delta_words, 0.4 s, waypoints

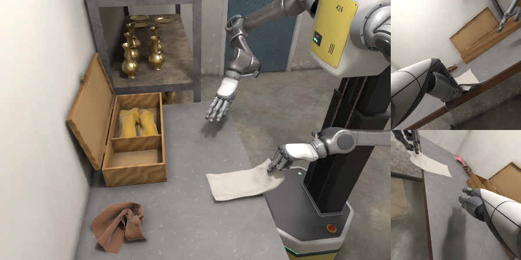R 129 674 983, -2 100 -4, -54 -4 -84, 39, tips 30 105 101, 29 155 105, 5 166 110, -19 156 105. L 260 691 667, -51 86 -8, 85 52 14, 0, tips 17 -43 135, 18 -58 136, 7 -49 68, -11 -47 61. Base. Camera 742, 0 61 79, 100 0 0

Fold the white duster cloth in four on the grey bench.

R right 0 close 1t500500500i500500500m500500500r499499500 L left 5 up 29 near 5 tipaway 1 cw 1 tipright 7t502477490i505526488m500501501r500500500 B500500500
